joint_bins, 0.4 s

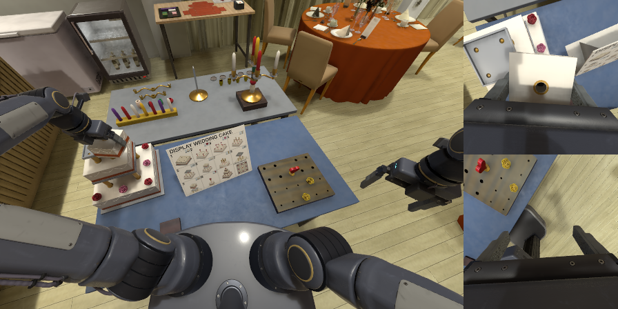R joints -12 -27 -37 114 -35 82 15, 199 -440 379, 0 0 -100, -57 -82 0, 110. L joints 58 12 37 95 -22 57 -22, 436 436 341, 24 -3 -97, -9 -100 0, 90. Torso joints 578. Base. Head -2 56. Camera 42 -2 828, 56 -1 -83, -3 -100 0

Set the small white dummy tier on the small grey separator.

128 128 128 128 128 128 128 255 114 149 109 76 115 151 178 199 128 128 128 128 128 128
